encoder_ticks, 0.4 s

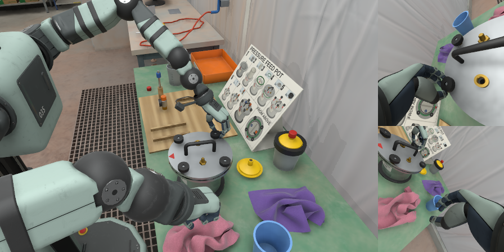R joints 151 70 26 118 42 -3 -71, 470 -313 259, 0 0 -100, 91 42 0, 22, tips 13 22 105, 20 56 105, 5 56 105, -8 34 56. L joints 111 14 40 86 18 1 -50, 594 44 165, 2 2 -100, -80 60 0, 13, tips 4 -28 102, 22 -58 105, 5 -51 104, -9 -36 47. Torso joints 812. Camera 427 -577 719, 9 77 -63, 99 -14 -3
3770,2846,2348,3391,2530,2017,1239,22,13,22,105,20,56,105,5,56,105,-8,34,56,3314,2202,2507,3026,2250,2062,1484,13,4,-28,102,22,-58,105,5,-51,104,-9,-36,47,812

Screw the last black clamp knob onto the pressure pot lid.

3771,2847,2348,3391,2531,2017,1239,22,13,21,105,20,56,105,5,56,105,-9,34,56,3315,2200,2508,3030,2252,2062,1489,14,3,-28,102,21,-58,105,5,-53,104,-9,-36,47,812
